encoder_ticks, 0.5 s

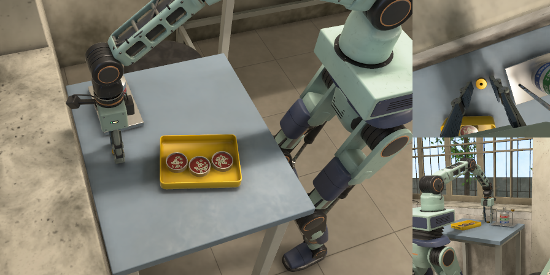R joints 5 66 9 60 -10 55 6, 680 -10 28, 1 -1 -100, -2 -100 1, 48. Torso joints 404. Base. Camera 733 699 929, -24 -58 -78, -95 32 5
2106,2793,2149,2725,1932,2676,2114,48,404,0,0,2048

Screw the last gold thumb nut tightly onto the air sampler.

2105,2796,2148,2724,1932,2674,2114,21,404,0,0,2048
